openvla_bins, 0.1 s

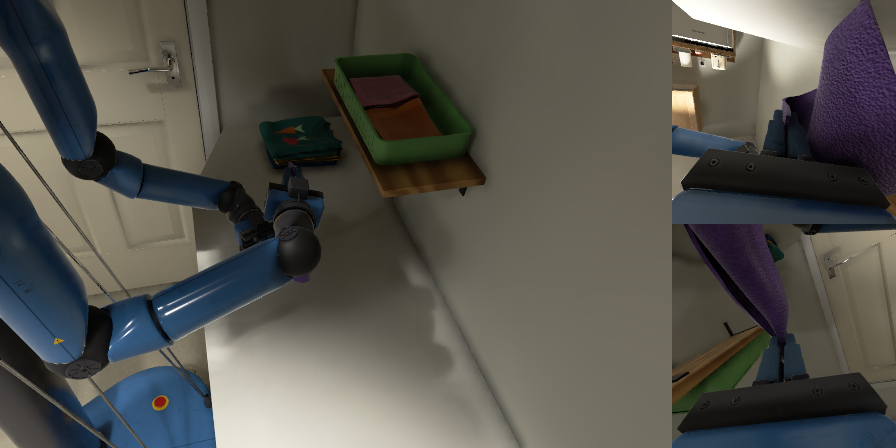R -82 -86 940, -10 -57 81, -96 -16 -23, 9. L -114 75 1074, 60 61 -51, 80 -39 47, 7. Base. Camera 1759, 7 -71 -70

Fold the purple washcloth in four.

128 128 128 128 128 128 14 128 128 128 128 128 128 18 128 128 128
